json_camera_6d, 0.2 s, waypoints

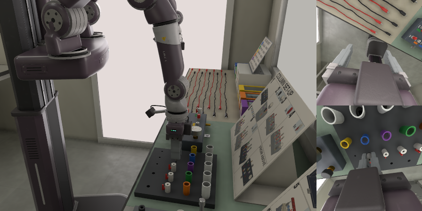R 58 155 851, 2 93 38, -23 37 -90, 14. L 77 -194 1288, 0 92 38, 6 38 -92, 94. Base. Camera 1297, -1 -92 -38
{"right": {"position": [0.058, 0.155, 0.851], "rotation": [0.973, 0.069, -0.219, -0.229, 0.370, -0.900], "gripper": 0.014}, "left": {"position": [0.077, -0.194, 1.288], "rotation": [0.998, -0.027, 0.053, 0.060, 0.382, -0.922], "gripper": 0.094}, "base": [0.000, 0.000, 0.000]}

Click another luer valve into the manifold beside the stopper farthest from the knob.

{"right": {"position": [0.063, 0.113, 0.856], "rotation": [0.973, 0.071, -0.218, -0.229, 0.370, -0.900], "gripper": 0.000}, "left": {"position": [0.077, -0.194, 1.288], "rotation": [0.998, -0.026, 0.054, 0.060, 0.380, -0.923], "gripper": 0.094}, "base": [0.000, 0.000, 0.000]}
